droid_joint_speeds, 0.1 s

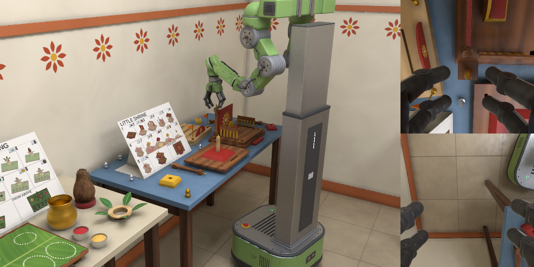R joints 75 -29 87 52 123 144 -57, 181 -563 265, 0 0 -100, -26 97 0, 93, tips 18 -55 147, 18 55 147, -18 54 147, -18 -54 147. L joints -5 -42 74 79 60 -140 75, 390 145 224, 2 -10 -100, -97 -24 0, 37, tips 19 27 147, 18 -26 147, -18 -26 147, -18 26 147. Torso joints 781. Base. Camera -1184 1826 895, 67 -66 -34, -70 -71 0

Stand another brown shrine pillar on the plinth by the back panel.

[0.00, 0.00, 0.00, 0.00, 0.00, 0.00, 0.00, 0.25, 0.000, 0.000, 0.000, 0.000, 0.000, 0.000, 0.000, 0.000, 0.000, 0.000, 0.000, 0.000, 0.02, -0.21, 0.57, -0.19, 0.32, -0.39, 0.31, 0.71, 0.000, 0.000, 0.000, 0.000, 0.000, 0.000, 0.000, 0.000, 0.000, 0.000, 0.000, 0.000, -0.001, 0.000, 0.000, 0.00]
